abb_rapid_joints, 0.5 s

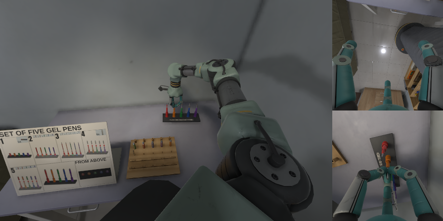R joints 92 59 -116 59 128 -82 106, 514 -564 117, 0 0 -100, 7 -100 0, 3, tips 0 -9 146, 8 5 146, -9 5 146. L joints 110 58 -82 126 -114 131 -66, 359 268 369, 0 1 -100, 0 -100 -1, 142, tips 0 82 147, 71 -41 147, -71 -41 147. Torso joints 377. Base. Head -45 42. Camera 85 -60 668, 52 -52 -67, -71 -71 0
T_ROB_R: MoveAbsJ [92.0,59.5,-116.4,58.7,127.8,-82.3,106.0], vmax, fine, tool0;
T_ROB_R: g_MoveTo 2.9;
T_ROB_R: Set_thumb [0.0,-8.8,146.2];
T_ROB_R: Set_index [8.0,4.7,145.9];
T_ROB_R: Set_middle [-9.0,4.8,145.6];
T_ROB_L: MoveAbsJ [110.3,58.4,-82.0,126.1,-113.8,130.6,-66.4], vmax, fine, tool0;
T_ROB_L: g_MoveTo 142.1;
T_ROB_L: Set_thumb [0.0,82.0,146.6];
T_ROB_L: Set_index [71.1,-41.0,146.5];
T_ROB_L: Set_middle [-71.1,-41.0,146.5];
Set_torso [376.8];
Set_base [0.0,0.0,0.0];
Set_head [-44.9,42.1];

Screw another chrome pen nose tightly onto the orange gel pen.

T_ROB_R: MoveAbsJ [86.2,61.1,-104.5,59.4,123.2,-87.6,31.7], vmax, fine, tool0;
T_ROB_R: g_MoveTo 0.0;
T_ROB_R: Set_thumb [-1.0,5.2,138.2];
T_ROB_R: Set_index [-8.0,-4.2,135.9];
T_ROB_R: Set_middle [9.1,-5.4,133.6];
T_ROB_L: MoveAbsJ [110.4,58.4,-82.0,126.0,-113.7,130.7,-66.5], vmax, fine, tool0;
Set_torso [375.9];
